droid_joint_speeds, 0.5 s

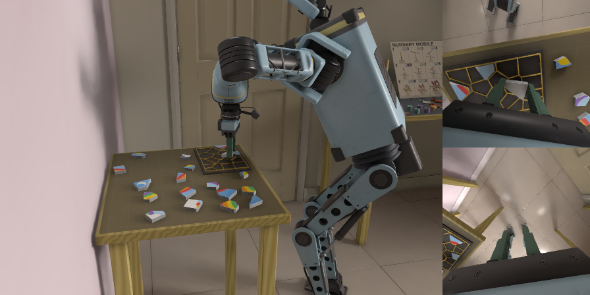R joints 108 26 -76 104 -96 101 76, 477 -88 151, 0 1 -100, 0 -100 -1, 27. L joints -35 118 38 136 80 -63 83, 345 294 52, -1 1 -100, -21 98 1, 44. Torso joints 396. Base. Camera -124 1465 542, 37 -86 -35, -92 -39 -1

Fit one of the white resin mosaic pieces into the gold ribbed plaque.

[-0.02, 0.00, -0.01, -0.01, -0.01, -0.01, 0.00, 0.75, -0.37, 0.79, 0.40, -0.32, 0.13, 0.11, 0.99, 0.64, 0.007, 0.000, 0.000, 0.000]
